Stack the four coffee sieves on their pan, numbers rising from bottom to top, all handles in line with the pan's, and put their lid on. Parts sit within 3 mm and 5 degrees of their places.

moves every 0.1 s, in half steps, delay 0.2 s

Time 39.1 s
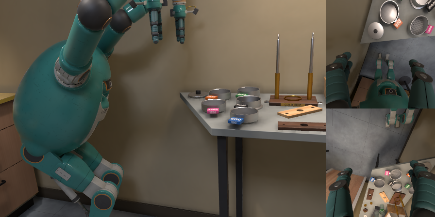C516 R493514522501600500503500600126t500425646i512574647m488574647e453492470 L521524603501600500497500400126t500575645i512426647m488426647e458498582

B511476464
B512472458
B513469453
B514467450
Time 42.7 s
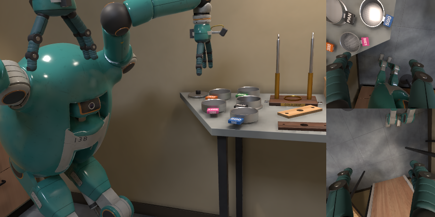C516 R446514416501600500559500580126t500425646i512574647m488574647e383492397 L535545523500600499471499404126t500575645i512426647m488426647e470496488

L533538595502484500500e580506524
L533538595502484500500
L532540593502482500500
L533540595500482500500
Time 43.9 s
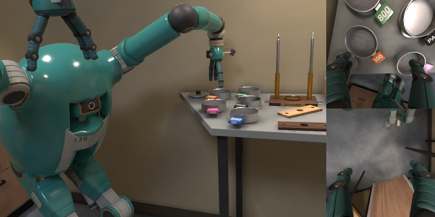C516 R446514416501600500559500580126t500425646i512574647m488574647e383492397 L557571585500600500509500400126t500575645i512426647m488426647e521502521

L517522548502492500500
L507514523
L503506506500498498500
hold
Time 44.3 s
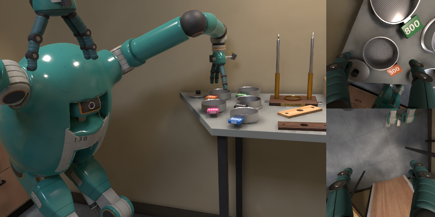C516 R446514416501600500559500580126t500425646i512574647m488574647e383492397 L561576596500600500516500401126t500575645i512426647m488426647e527505531

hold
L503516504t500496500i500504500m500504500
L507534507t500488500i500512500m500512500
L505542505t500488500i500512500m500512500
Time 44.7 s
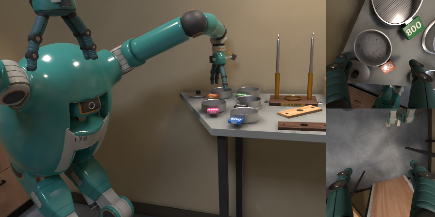C516 R446514416501600500559500580126t500425646i512574647m488574647e383492397 L561577596501600500516500401126t500575645i512426647m488426647e528505531

L502542502t500490500i500511500m500511500
L502534498t500493500i500514501m500499500
L503532494t500495500i500517502m500499501
L503528494492502501500t500495499i500519502
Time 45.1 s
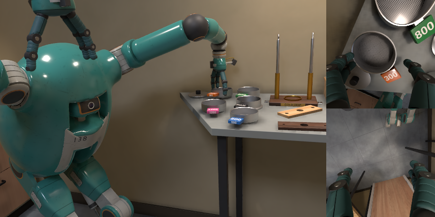C516 R445514416501600500559500580126t500425646i512574647m488574647e383492397 L562583598501600504517504401109t500560646i512433644m488434645e529510532

Lt500495500i500508503
Lt500495500
Lt500496500
Lt500497500
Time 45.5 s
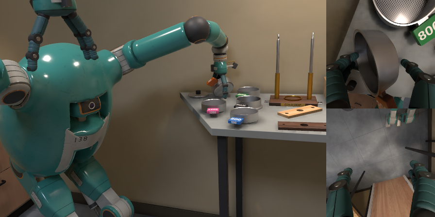C516 R446514416501600500559500580126t500425646i512574647m488574647e383492397 L562587598501600502516502401099t500554646i512442646m488433647e530511532

L502498498t500497500i500501500
L502486498t500496500
L503472494t500496500
L511456474t500497500
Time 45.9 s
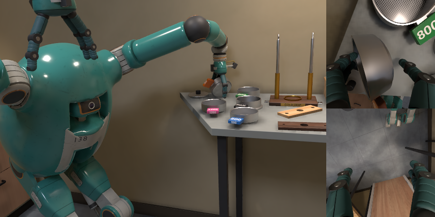C516 R446514416501600500559500580126t500425646i512574647m488574647e383492397 L562585597501600501516501401095t500550646i512442646m488433647e530510532

L520446455500498500500t500498500
L530454437t500503500i500507501m500505501
L536468425500498502500t500490500i500517501m500516503
L540480418t500502500i500507500m500507500
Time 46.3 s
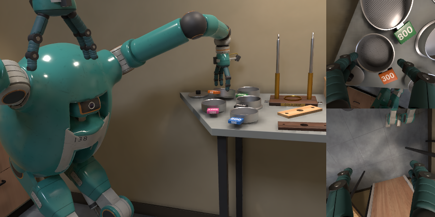C516 R446514416501600500559500580126t500425646i512574647m488574647e383492397 L566575588501600501517501401092t500548646i512443646m488434647e526506526

L541486416498498500500t500498500i500510500m500508499
L541492416498496500500i500504499m500506498
L539496416500496500500t500497500i500505500m500509499
L535502427t500497500i500503500m500511500
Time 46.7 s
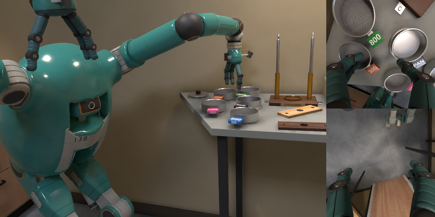C516 R446514416501600500559500580126t500425646i512574647m488574647e383492397 L574572572501600500518500402078t500546646i512455647m488446647e523507520

L528506440t500501500m500505500
L516510468t500501500m500505500
L505512489t500499500i500502500m500502500
L502512500t500486498i500511499m500511499
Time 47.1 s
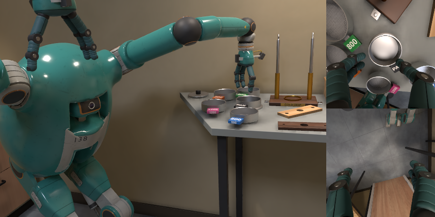C516 R446514416501600500559500580126t500425646i512574647m488574647e383492397 L581573557500600501519501402070t500545646i512459647m488456647e520511513

L500512500t500498500i500500499m500502500
Li500497500
Lm500497500
L500500502t500502500m500499500
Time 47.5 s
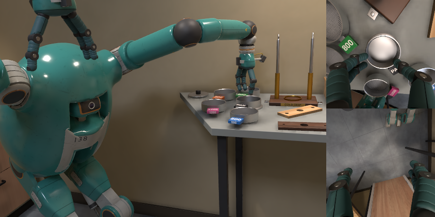C516 R446514416501600500559500580126t500425646i512574647m488574647e383492397 L581575556501600501519500402062t500540646i512461646m488460647e520512513

hold
hold
hold
L496496513500498500500t500508500i500492500m500492500
L488492528500496500500t500517500i500483500m500483500
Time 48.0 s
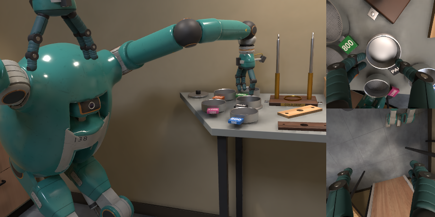C516 R446514416501600500559500580126t500425646i512574647m488574647e383492397 L581575556501600501519500402066t500542646i512459646m488459647e521512513

L478490549500494500500t500523500i500477500m500477500
L471492566500492500500t500526499i500478500m500474499
L468496577500490500500t500517499i500486500m500482499
L467500583500490500500i500490499
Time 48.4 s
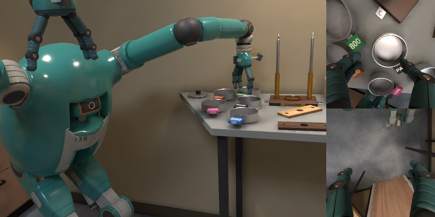C516 R446514416501600500559500580126t500425646i512574647m488574647e383492397 L578574563501600501522501402097t500558646i512444647m488444647e521511515

L465506585500492500500t500503500m500498500
L465510583500492500500t500501500i500497500
L469512573500492500500
L477514556500494500500
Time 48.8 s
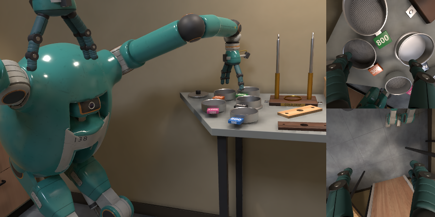C516 R446514416501600500559500580126t500425646i512574647m488574647e383492397 L570574583501600500530500404126t500575645i512427646m488426646e526508525

L486514532502496500500
L494512513
L498508502
hold
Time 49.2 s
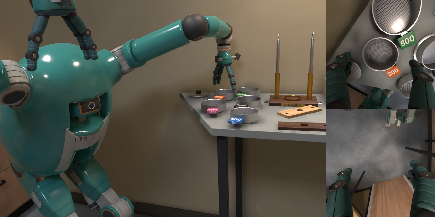C516 R446514416501600500559500580126t500425646i512574647m488574647e383492397 L566577594501600501533500406126t500575645i512426647m488426646e528509530

hold
hold
L502514500500494500500t500491500i500509500m500509500
L504530499500490500500t500488500i500512500m500513500
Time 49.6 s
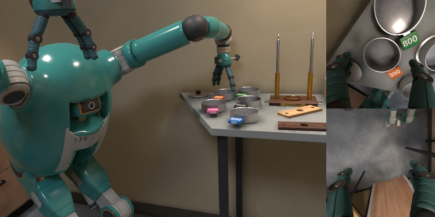C516 R446514416501600500559500580126t500425646i512574647m488574647e383492397 L566578594501600501533501406126t500575645i512426647m488426646e528509530

L504540499500492500500t500489500i500511500m500512500
L502540500t500491500i500510500m500511500
L500526500t500493500i500511500m500512500
L500512500t500494500i500511500m500512500
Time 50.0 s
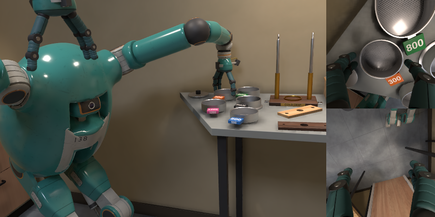C516 R446514416501600500559500580126t500425646i512574647m488574647e383492397 L566585594501600501538500408106t500563646i512438647m488440647e530512530

L500504500t500502500i500510500m500512500
Lt500503500i500499500m500501500
Lt500488502i500505501m500507501
Lt500472501i500516500m500515500
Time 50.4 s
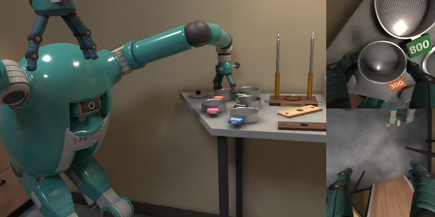C516 R446514416501600500559500580126t500425646i512574647m488574647e383492397 L566587594501600501538500408096t500562645i512449647m488449646e530514530

Lt500464499i500524499m500524499
L500500500i500525498m500526498
L500486500t500464496i500529496m500530497
L500470498
L503450490i500529497
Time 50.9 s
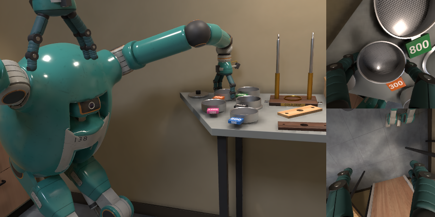C516 R446514416501600500559500580126t500425646i512574647m488574647e383492397 L566587594501600501538501408092t500557646i512449647m488448647e530514530

L507438477
L518448453500502500500
L527466430500506502500
L531480417500506502500
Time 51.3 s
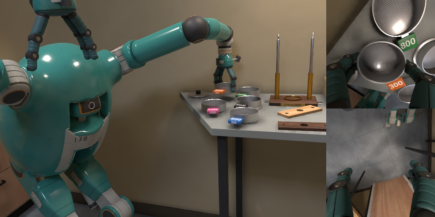C516 R446514416501600500559500580126t500425646i512574647m488574647e383492397 L568576590501600501538500408091t500557645i512449647m488448647e527509526

L531490413498506500500
L533496413498506500500
L533500415500506500500
L528506424500504500500
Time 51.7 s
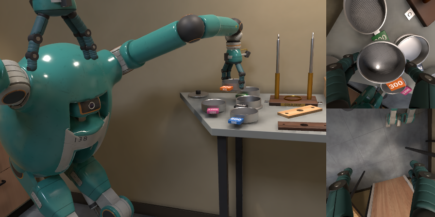C516 R446514416501600500559500580126t500425646i512574647m488574647e383492397 L574572571500600501534500406091t500557645i512449647m488448647e522510517

L524508436500504500500
L513508462
L504508485
L502510498
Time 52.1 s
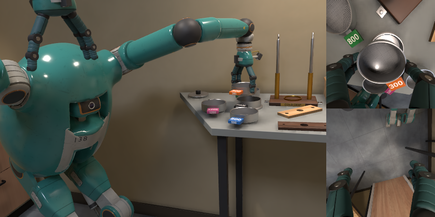C516 R446514416501600500559500580126t500425646i512574647m488574647e383492397 L580573556500600501530501405091t500557645i512449647m488448647e520513512

L500510502
L500506502
hold
hold
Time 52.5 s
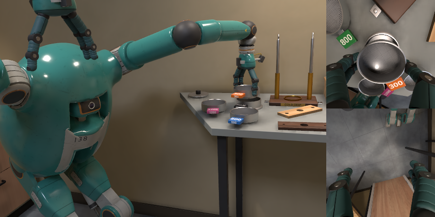C516 R446514416501600500559500580126t500425646i512574647m488574647e383492397 L580575555500600501530501405091t500557645i512449647m488448647e520514512

L508502503
L517508506
L515512504
L506512503
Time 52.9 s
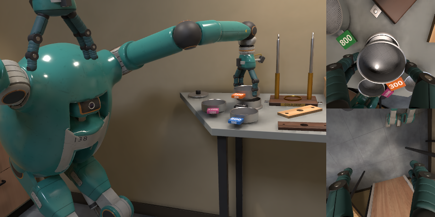C516 R446514416501600500559500580126t500425646i512574647m488574647e383492397 L582576555501600501531501405091t500557645i512449647m488448647e521514513

L502512502
L500514500
L500512500
L500508500
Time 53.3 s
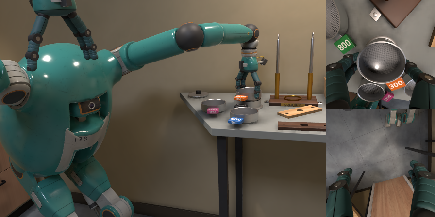C516 R446514416501600500559500580126t500425646i512574647m488574647e383492397 L583579556500600501531501405091t500557645i512449647m488448647e522516513

L500504500
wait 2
Lt500482501i500515500m500515500
L500502500t500500501i500500501m500500501
Lt500501500i500499500m500499500
Lt500502500i500498500m500498500
L500500500t500503500i500497500m500497500
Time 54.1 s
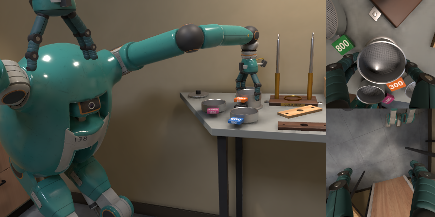C516 R446514416501600500559500580126t500425646i512574647m488574647e383492397 L583580556501600501530501405095t500559645i512447647m488447647e522517513

L500496498t500506500i500492500m500492500
L499480496t500511500i500484500m500485500
L497462490t500510501m500487501
L488450467500496500500i500488499m500488500
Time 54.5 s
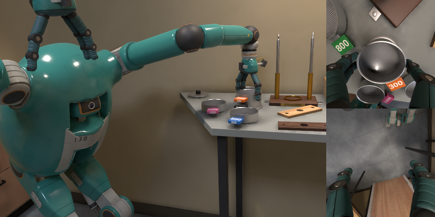C516 R446514416501600500559500580126t500425646i512574647m488574647e383492397 L583578555500600501531501405111t500567645i512438647m488438647e522516513

L476448441500492500500t500505500
L469468417500490500500e451480450
L465492402500490500500
L464508398500490500500
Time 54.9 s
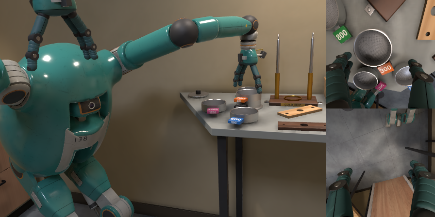C516 R446514416501600500559500580126t500425646i512574647m488574647e383492397 L579569546501600501534500406126t500575646i512427646m488426647e517512509

L464520400500490500500t500499500
L468530409500490500500
L472536425500492502500
L484532454
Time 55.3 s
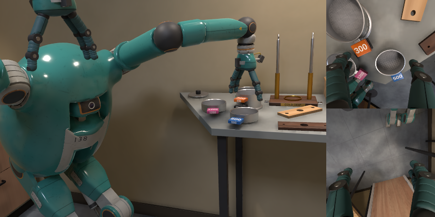C516 R446514416501600500559500580126t500425646i512574647m488574647e383492397 L570573522501600501542501409126t500575646i512426646m488426647e501514493

L494524483498498500500
L497514496
hold
hold
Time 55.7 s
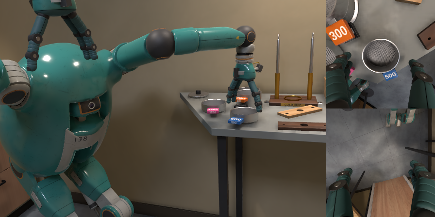C516 R446514416501600500559500580126t500425646i512574647m488574647e383492397 L568578516501600501545500411126t500575646i512426646m488426647e498518490

hold
hold
hold
L502498502
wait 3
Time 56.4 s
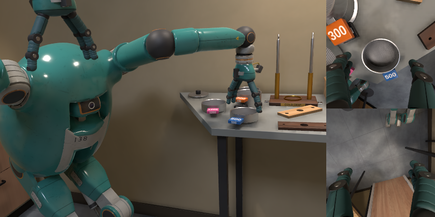C516 R446514416501600500559500580126t500425646i512574647m488574647e383492397 L568578516501600500545500410126t500575646i512426646m488426647e498518490

L498516502t500492500i500509500m500509500
L498530502t500488500i500513500m500512500
L500536500t500489500i500512500m500510499
L500536500t500492500i500511500m500509499
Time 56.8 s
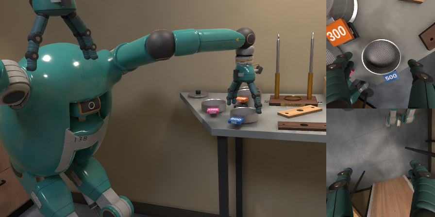C516 R446514416501600500559500580126t500425646i512574647m488574647e383492397 L568581516501600501544500410116t500567646i512435647m488434648e498519490

L500526500t500494500i500512500m500510500
L500514500t500494500i500512500m500511500
Lt500494499i500511500m500512500
L500502500t500503500i500501500m500499500
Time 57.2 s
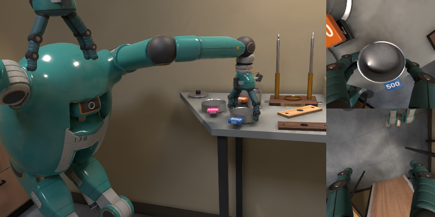C516 R446514416501600500559500580126t500425646i512574647m488574647e383492397 L568587516501600501545500410095t500559646i512448647m488446647e499522490

Lt500490502i500508501m500507501
Lt500475502i500517500m500516501
Lt500465499i500524499m500525499
L500498500i500525498
L500484500t500464496i500529497m500530497
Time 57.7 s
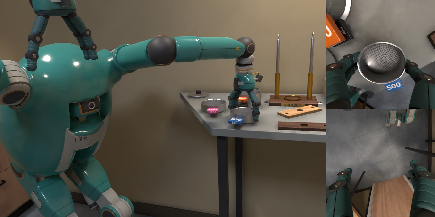C516 R446514416501600500559500580126t500425646i512574647m488574647e383492397 L568587516501600500545500410092t500558646i512449647m488448647e499522490

L500464502
L501438506e497460508
L504420514
L513424539500502500500
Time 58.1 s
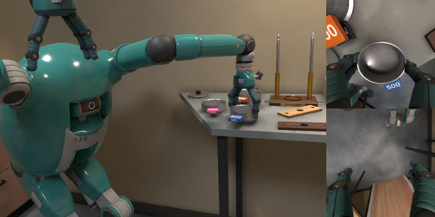C516 R446514416501600500559500580126t500425646i512574647m488574647e383492397 L568582517501600501545500410091t500557646i512449647m488448647e498518490

L521442564
L527464581500504502500
L530480589
L531490595500504500500
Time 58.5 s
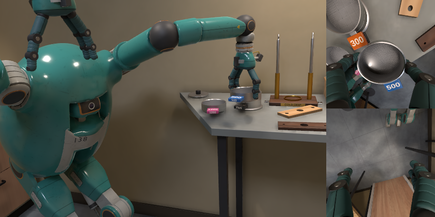C516 R446514416501600500559500580126t500425646i512574647m488574647e384492397 L571567527501600501543500410091t500557646i512449647m488448647e505510498

L531496593
L527502585500502500500
L522506572500502500500
L514508543
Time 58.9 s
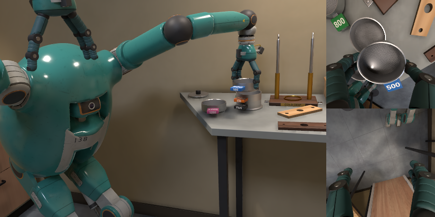C516 R446514416501600500559500580126t500425646i512574647m488574647e384492397 L578565545500600500541500409091t500557646i512449647m488448647e514509507

L506508515
L500510502
L500510500
L500506500
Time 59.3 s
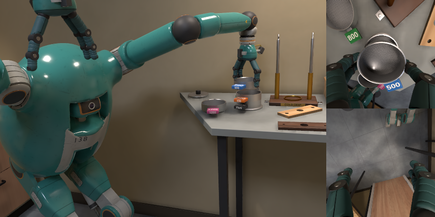C516 R446514416501600500559500580126t500425646i512574647m488574647e384492397 L581567555500600500540500408091t500557646i512449647m488448647e520510513

hold
hold
hold
hold
L508504503500502500500
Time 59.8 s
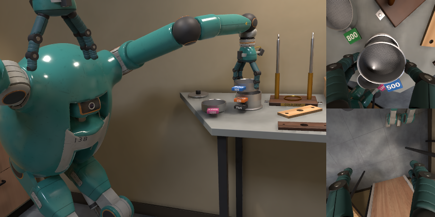C516 R446514416501600500559500580126t500425646i512574647m488574647e384492397 L581568555500600500540500408091t500557646i512449647m488448647e520510513

L515508506
L511510507
L504512501
L500514500
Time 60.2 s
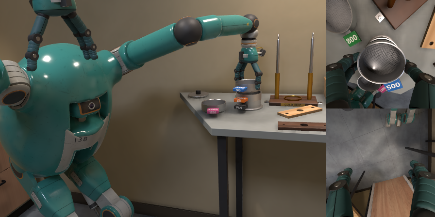C516 R446514416501600500559500580126t500425646i512574647m488574647e384492397 L583570556500600501539500408091t500557646i512449647m488448647e521511515

L500514500
L500510500
L500508500
hold
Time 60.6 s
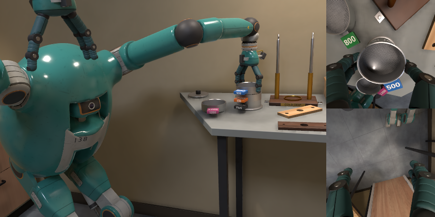C516 R446514416501600500559500580126t500425646i512574647m488574647e384492397 L583573556500600500540500408091t500557646i512449647m488448647e522513515

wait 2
Lt500482501i500515500m500515500
L500500500t500500501i500500501m500500501
Lt500501500i500499500m500499500
L500500500t500502500i500498500m500498500
Lt500503500i500497500m500497500
L500496500t500506500i500491500m500492500
L500484502t500512500i500484500m500484500
L501468506t500511500i500486500m500487500
